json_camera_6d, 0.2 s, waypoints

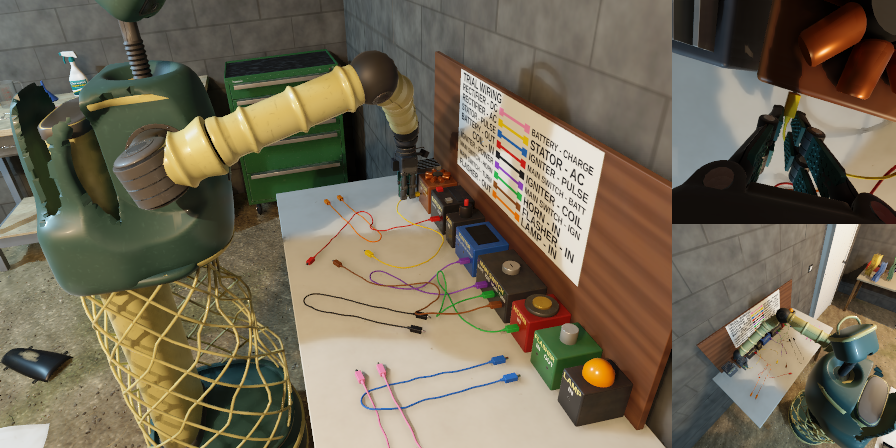R 240 -107 1688, 9 85 52, 17 50 -85, 13. Base. Camera 850, -9 -86 -51
{"arm": {"position": [0.240, -0.107, 1.688], "rotation": [0.982, -0.163, 0.099, 0.168, 0.498, -0.851], "gripper": 0.013}, "base": [0.000, 0.000, 0.000]}

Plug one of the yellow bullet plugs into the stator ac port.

{"arm": {"position": [0.241, -0.106, 1.688], "rotation": [0.982, -0.164, 0.096, 0.167, 0.496, -0.852], "gripper": 0.000}, "base": [0.000, 0.000, 0.000]}
